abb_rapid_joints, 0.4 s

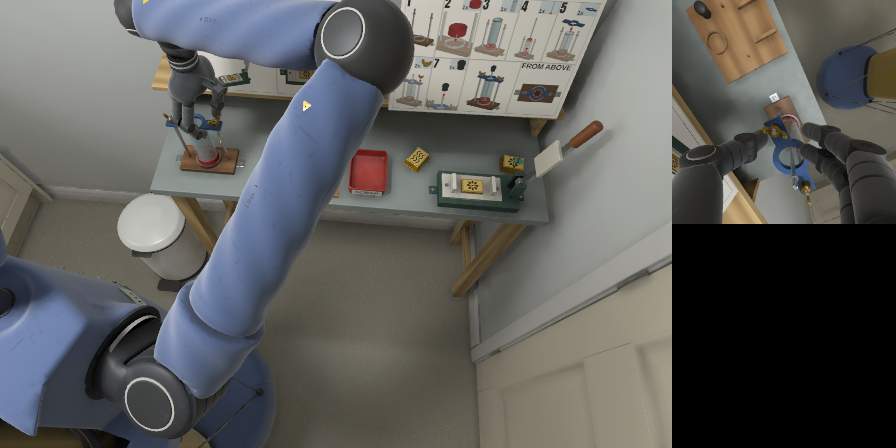R joints 131 14 -106 115 -67 33 21, 591 86 1013, 0 1 -100, -99 15 0, 41, tips 0 -32 176, 15 32 178, -15 32 178. Torso joints 516. Base. Camera 109 -490 1856, 40 19 -90, 44 -90 1
MoveAbsJ [130.7,14.0,-106.4,114.8,-66.8,32.9,20.6], vmax, fine, tool0;
g_MoveTo 41.5;
Set_thumb [0.0,-31.8,176.3];
Set_index [15.2,32.0,177.9];
Set_middle [-15.2,32.3,178.4];
Set_torso [515.8];
Set_base [0.0,0.0,0.0];

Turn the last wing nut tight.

MoveAbsJ [131.5,16.6,-105.8,119.1,-66.5,32.4,22.6], vmax, fine, tool0;
g_MoveTo 45.5;
Set_thumb [0.0,-35.4,177.0];
Set_index [15.2,32.3,178.0];
Set_middle [-15.2,33.2,178.3];
Set_torso [516.6];
Set_base [0.0,0.1,0.0];
